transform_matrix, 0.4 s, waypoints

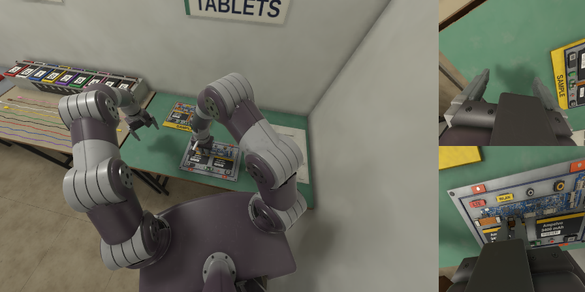R 405 -21 33, 0 0 -100, -44 -90 0, 16. L 546 243 87, 1 0 -100, 50 -87 1, 94. Base. Camera 10 -13 721, 51 -11 -85, -21 -98 0
right matrix: 0.898 -0.440 0.001 0.405 -0.440 -0.898 -0.003 -0.021 0.002 0.003 -1.000 0.033; gripper: 0.016
left matrix: 0.868 0.497 0.008 0.546 0.497 -0.868 -0.004 0.243 0.005 0.008 -1.000 0.087; gripper: 0.094
base: 0.000 0.000 0.000

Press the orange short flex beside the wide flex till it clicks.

right matrix: 0.898 -0.440 0.000 0.406 -0.440 -0.898 -0.003 -0.021 0.002 0.003 -1.000 0.037
left matrix: 0.868 0.497 0.008 0.546 0.497 -0.868 -0.003 0.243 0.006 0.007 -1.000 0.087
